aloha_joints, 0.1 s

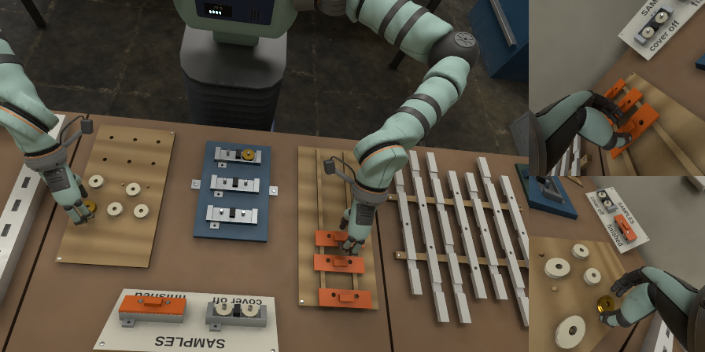R joints 116 73 -121 97 99 -28 34, 607 -262 35, 0 0 -100, 92 39 0, 37, tips 12 15 105, 20 64 106, 5 64 106. L joints 84 72 -71 95 83 -68 72, 634 281 50, 0 -1 -100, -100 -3 0, 26, tips 12 -20 104, 20 -58 105, 5 -59 106. Torso joints 176. Camera 816 52 677, -44 8 -90, -5 99 11
[1.468, 1.254, -1.247, 1.650, 1.444, -1.185, 1.251, 0.32, 0.012, -0.020, 0.104, 0.020, -0.058, 0.105, 0.005, -0.059, 0.106, 2.023, 1.274, -2.114, 1.695, 1.727, -0.485, 0.591, 0.45, 0.012, 0.015, 0.105, 0.020, 0.064, 0.106, 0.005, 0.064, 0.106, 0.176]

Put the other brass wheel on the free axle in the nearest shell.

[1.468, 1.254, -1.247, 1.650, 1.445, -1.185, 1.251, 0.33, 0.012, -0.020, 0.105, 0.020, -0.059, 0.105, 0.005, -0.059, 0.106, 2.006, 1.267, -2.119, 1.695, 1.691, -0.464, 0.612, 0.32, 0.013, 0.022, 0.105, 0.020, 0.058, 0.106, 0.005, 0.058, 0.106, 0.176]
